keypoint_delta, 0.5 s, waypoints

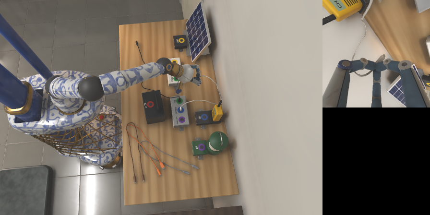R 166 1067 594, 69 71 14, -42 24 87, 1, tips 0 -9 132, 5 3 131, -8 6 133. Base. Camera 2034, -2 93 38, 100 2 0

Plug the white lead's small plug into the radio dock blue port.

R540548380500501493504501484t500507496i494496495m508494494
